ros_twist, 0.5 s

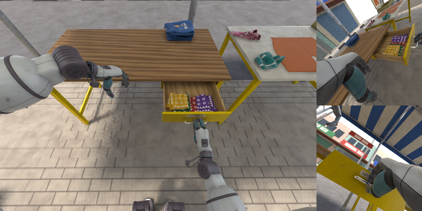R 527 -227 714, 87 1 -49, 49 0 87, 5, tips 21 50 153, 29 75 153, 6 76 154. L 624 206 927, 1 1 -100, -80 60 0, 70, tips 21 -13 153, 30 -103 154, 6 -103 155. Base. Head 0 56. Camera 196 0 1409, 56 0 -83, 0 -100 0

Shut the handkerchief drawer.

right_twist: {linear: {x: 0.067, y: 0.000, z: 0.000}, angular: {x: 0.00, y: 0.00, z: 0.00}}
right_gripper: {position: 0.000}
right_thumb: {thumb_x: 0.000, thumb_y: 0.000, thumb_z: 0.000}
right_index: {index_x: 0.000, index_y: 0.000, index_z: 0.000}
right_middle: {middle_x: 0.000, middle_y: 0.000, middle_z: 0.000}
left_twist: {linear: {x: 0.000, y: 0.000, z: 0.000}, angular: {x: 0.00, y: 0.00, z: 0.00}}
left_gripper: {position: 0.070}
left_thumb: {thumb_x: 0.000, thumb_y: 0.000, thumb_z: 0.000}
left_index: {index_x: 0.000, index_y: 0.000, index_z: 0.000}
left_middle: {middle_x: 0.000, middle_y: 0.000, middle_z: 0.000}
cmd_vel: {linear: {x: 0.000, y: 0.000}, angular: {z: 0.000}}
head: {pan: 0.00, tilt: 0.00}
